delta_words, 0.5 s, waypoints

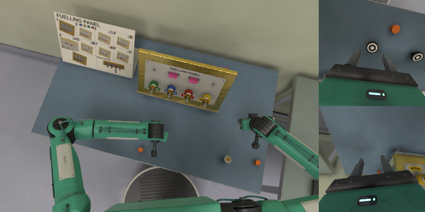R 419 1176 242, -2 95 32, -100 1 -8, 51. L -17 1240 172, 0 100 2, -97 0 25, 66. Base. Camera 1324, 0 97 26, 100 0 0

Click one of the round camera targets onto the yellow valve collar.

R right 0 L left 1 down 56 away 2 tipnear 1 B500500500
